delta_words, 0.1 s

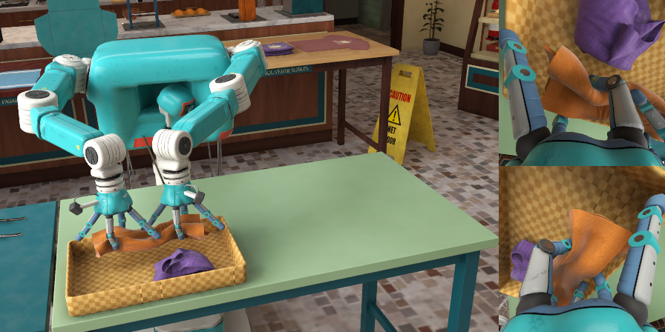R -327 656 1107, 4 99 -11, 8 10 99, 22, tips 0 -22 123, 94 0 111, 0 13 123, -91 0 113. L -184 661 1146, 3 99 -11, -9 -10 -99, 17, tips 0 18 123, 94 0 111, 0 -13 123, -93 0 112. Base. Camera 1487, -2 40 92, 100 4 0

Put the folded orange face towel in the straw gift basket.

R down 25 near 1 tipaway 0 close 2t500500500i502500499m500499500r497500497 L down 25 tipaway 0 close 3t500499500i502500498m500501499r497500498 B500500500
